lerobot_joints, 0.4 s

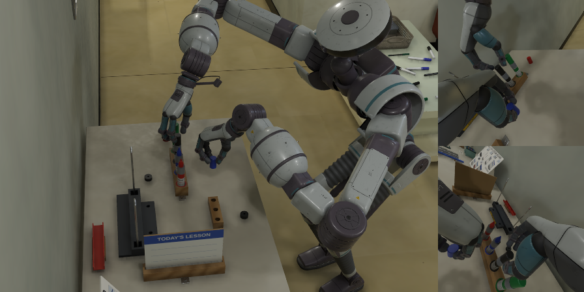R joints 149 51 -106 116 -102 57 -135, 731 -114 166, 0 0 -100, 89 45 0, 39, tips 21 28 153, 34 87 154, 9 88 154. L joints 108 41 -65 125 64 -78 37, 638 -8 108, 0 0 -100, -73 69 -1, 13, tips 21 -41 153, 34 -75 155, 8 -75 154. Torso joints 287. Base. Camera 1306 1385 1384, -35 -70 -62, -91 41 4
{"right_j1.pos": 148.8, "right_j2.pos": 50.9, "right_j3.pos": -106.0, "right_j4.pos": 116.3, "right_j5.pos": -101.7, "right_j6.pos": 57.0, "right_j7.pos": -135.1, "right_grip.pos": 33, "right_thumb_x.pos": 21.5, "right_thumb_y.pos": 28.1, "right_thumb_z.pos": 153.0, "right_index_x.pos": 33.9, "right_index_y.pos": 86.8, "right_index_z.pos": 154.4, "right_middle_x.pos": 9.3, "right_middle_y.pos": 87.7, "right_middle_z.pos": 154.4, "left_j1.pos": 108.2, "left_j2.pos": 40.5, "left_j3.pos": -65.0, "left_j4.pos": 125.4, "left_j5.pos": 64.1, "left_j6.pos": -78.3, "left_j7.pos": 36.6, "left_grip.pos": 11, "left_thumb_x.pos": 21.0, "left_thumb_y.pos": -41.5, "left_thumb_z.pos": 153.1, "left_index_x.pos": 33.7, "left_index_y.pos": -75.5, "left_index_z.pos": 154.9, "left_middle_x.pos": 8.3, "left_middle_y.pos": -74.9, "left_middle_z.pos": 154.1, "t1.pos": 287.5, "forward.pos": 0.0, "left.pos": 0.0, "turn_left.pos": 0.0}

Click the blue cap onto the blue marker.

{"right_j1.pos": 152.2, "right_j2.pos": 54.0, "right_j3.pos": -105.0, "right_j4.pos": 116.1, "right_j5.pos": -96.7, "right_j6.pos": 59.3, "right_j7.pos": -139.6, "right_grip.pos": 30, "right_thumb_x.pos": 21.2, "right_thumb_y.pos": 31.0, "right_thumb_z.pos": 152.8, "right_index_x.pos": 33.6, "right_index_y.pos": 86.4, "right_index_z.pos": 154.3, "right_middle_x.pos": 9.3, "right_middle_y.pos": 85.7, "right_middle_z.pos": 154.3, "left_j1.pos": 114.1, "left_j2.pos": 33.6, "left_j3.pos": -63.8, "left_j4.pos": 114.3, "left_j5.pos": 66.9, "left_j6.pos": -81.3, "left_j7.pos": 34.5, "left_grip.pos": 0, "left_thumb_x.pos": 25.1, "left_thumb_y.pos": -70.5, "left_thumb_z.pos": 142.0, "left_index_x.pos": 31.7, "left_index_y.pos": -59.5, "left_index_z.pos": 148.9, "left_middle_x.pos": 8.3, "left_middle_y.pos": -61.9, "left_middle_z.pos": 148.1, "t1.pos": 287.7, "forward.pos": -0.1, "left.pos": 0.0, "turn_left.pos": 0.0}
